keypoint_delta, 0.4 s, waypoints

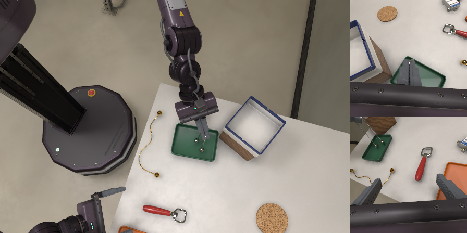R -145 786 -21, 73 62 29, 18 24 -95, 110. L 87 759 193, 31 71 -64, -94 15 -29, 1. Camera 894, 0 95 31, 100 0 0

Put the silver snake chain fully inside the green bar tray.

R500500500500500500500500500 L479567505505499501496500499
